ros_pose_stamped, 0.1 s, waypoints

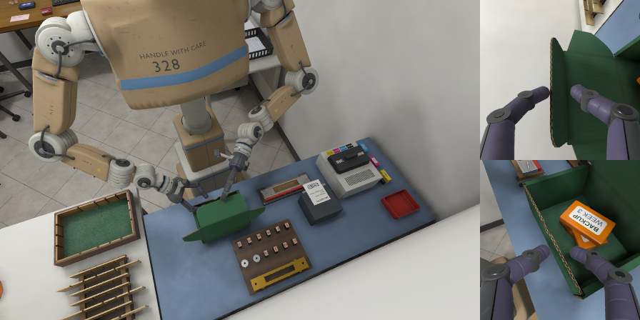R 338 -100 76, 39 63 -67, 85 -53 0, 23, tips 0 -20 146, 0 20 147. L 415 -42 224, 66 -71 -23, -32 2 -95, 24, tips 0 21 146, 0 -20 146. Base. Camera 712 -122 941, -47 22 -85, 42 91 0
right_pose: {position: {x: 0.3383, y: -0.1001, z: 0.0764}, orientation: {x: -0.800, y: -0.442, z: -0.355, w: 0.198}}
right_gripper: {position: 0.0233}
right_thumb: {thumb_x: 0.0000, thumb_y: -0.0202, thumb_z: 0.1457}
right_index: {index_x: 0.0000, index_y: 0.0198, index_z: 0.1466}
left_pose: {position: {x: 0.4150, y: -0.0416, z: 0.2240}, orientation: {x: -0.367, y: 0.694, z: -0.598, w: 0.161}}
left_gripper: {position: 0.0241}
left_thumb: {thumb_x: 0.0000, thumb_y: 0.0207, thumb_z: 0.1456}
left_index: {index_x: 0.0000, index_y: -0.0200, index_z: 0.1462}
base: {forward: 0.0000, left: 0.0000, turn_left: 0.000}

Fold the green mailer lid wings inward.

right_pose: {position: {x: 0.3518, y: -0.1218, z: 0.1092}, orientation: {x: -0.801, y: -0.439, z: -0.357, w: 0.195}}
right_gripper: {position: 0.0272}
right_thumb: {thumb_x: 0.0000, thumb_y: -0.0222, thumb_z: 0.1458}
right_index: {index_x: 0.0000, index_y: 0.0218, index_z: 0.1466}
left_pose: {position: {x: 0.3920, y: -0.0126, z: 0.2403}, orientation: {x: -0.449, y: 0.683, z: -0.567, w: 0.102}}
left_gripper: {position: 0.0280}
left_thumb: {thumb_x: 0.0000, thumb_y: 0.0227, thumb_z: 0.1456}
left_index: {index_x: 0.0000, index_y: -0.0220, index_z: 0.1462}
